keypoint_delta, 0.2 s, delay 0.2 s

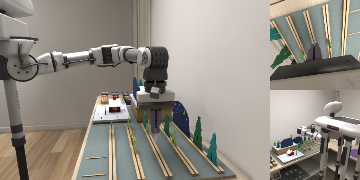R 62 226 563, 1 100 -1, -99 1 -12, 3. Base. Camera 334, 0 17 98, 100 1 0

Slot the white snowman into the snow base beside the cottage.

R451480592495500499504500500
